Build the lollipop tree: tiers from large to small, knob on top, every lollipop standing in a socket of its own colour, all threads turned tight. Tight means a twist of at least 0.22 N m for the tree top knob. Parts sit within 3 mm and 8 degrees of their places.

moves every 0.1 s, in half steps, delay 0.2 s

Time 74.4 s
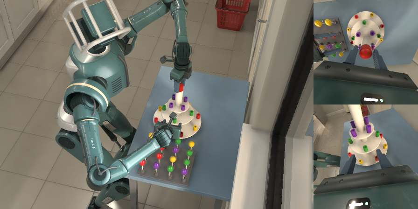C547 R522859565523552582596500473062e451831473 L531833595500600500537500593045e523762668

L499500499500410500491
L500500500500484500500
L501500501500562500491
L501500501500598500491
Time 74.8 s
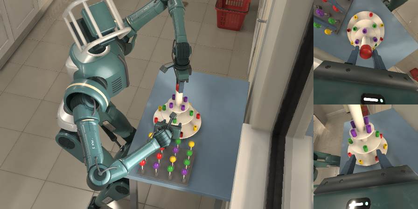C547 R522859565523552582596500473062e451831473 L531833595500600500488500599036e520758667

L503500500500606500500e517526506
L501500499500604500500
L501500499500602500491
L501500499500602500500
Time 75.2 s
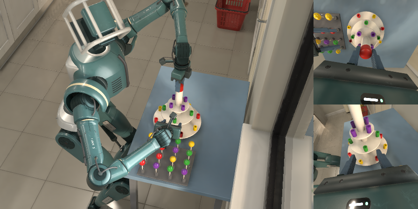C547 R522859565523552582596500473062e451831473 L531833595499600500560500580032e524764668

L501500499500604500500e513522505
L501500499499606499500
L501500499499604499500
L500500500500604500500
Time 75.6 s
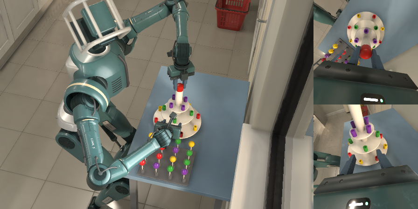C547 R522859565523552582596500473062e451830473 L531833595500600500599500514032e527769669

L500500500500604500500e508520500
L500500500500602500500
L500498500499606501500
L500498500499606501500e507518502
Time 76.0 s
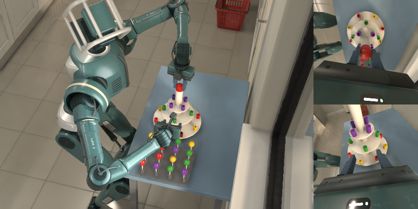C547 R522859565523552582596500473062e451831473 L531833595500600500580500440032e529774670

L500498500500604500500
L500498500500604500500
L499498501500602500500
L499498501500604500500e504514502
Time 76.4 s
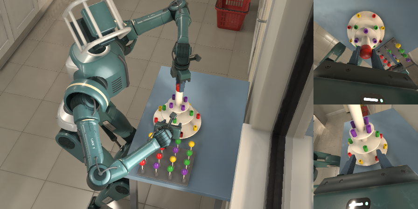C547 R522859565523552582596500473062e451831473 L531833595500600500513500401032e531779670

L499498501500606500500
L499498501500606500500
L499498501500604500500e504514499
L500498503500604500500
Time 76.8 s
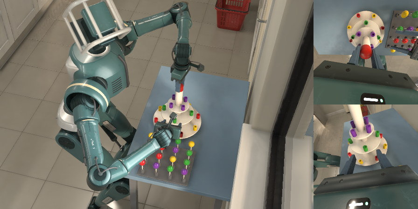C547 R522859565523552582596501473062e451831473 L531833595500600500438500421032e532783669

L500498503500596500500
L500498503500560500500
L500498503500520500500
hold
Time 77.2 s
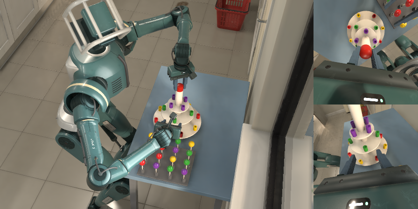C547 R522859565523552582596500473062e451831473 L531833595500600500403500475032e533786669

hold
L500498503500456500512e496484501
L500498503501412501500
L500500503501396501500
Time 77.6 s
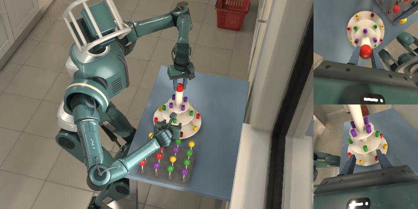C547 R522859565523552582596500473062e451831473 L531833595500600500407500464036e533785669

L500502500500394500500
L500500500500396500500
L500498500500396500500e493478501
L500500500500396500500
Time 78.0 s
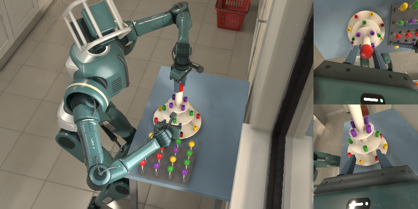C547 R522859565523552582596500473062e451831473 L531833595500600500460500408044e532782670

L499500499500396500500
L499500499500398500500
L500500500500398500500e492478500
L500500500500396500500
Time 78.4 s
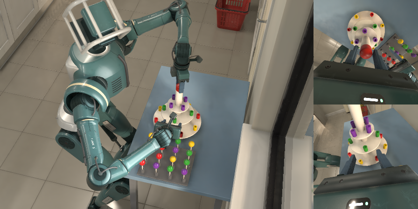C547 R522859565523552582596500473062e451831473 L531833595500600500537500407044e530778670

L500500500500396500500
L500500500500396500500e490476498
L500500500501398499500
L500500500500398500500
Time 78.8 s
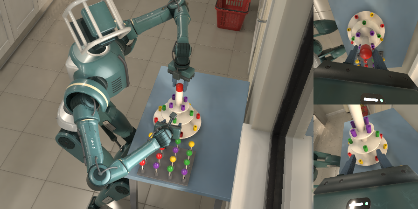C547 R522859565523552582596500473062e451831473 L531833595500600500592500461044e528773670

L500500500500398500500
L500498500500394500500e486472497
L499500499500394500500
L500500500500396500500
